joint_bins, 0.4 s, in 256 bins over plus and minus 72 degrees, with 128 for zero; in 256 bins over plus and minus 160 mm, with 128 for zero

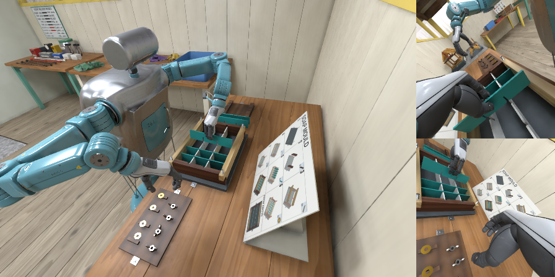R joints 110 93 -81 126 100 -67 -1, 424 -345 172, 0 0 -100, 82 57 0, 52, tips 15 13 124, 21 80 125, 4 80 125. L joints 110 33 -97 108 112 -46 -21, 442 1 116, -5 -8 -100, -3 100 -8, 0, tips 15 -39 124, 21 -52 125, 4 -53 125. Torso joints 214. Base. Camera 726 -631 660, -33 71 -63, 93 37 -7

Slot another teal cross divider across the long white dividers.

128 128 128 128 128 128 128 138 128 128 128 128 128 128 128 128 128 129 129 126 132 122 132 132 0 128 128 128 128 128 128 128 128 128 128 128 128 128
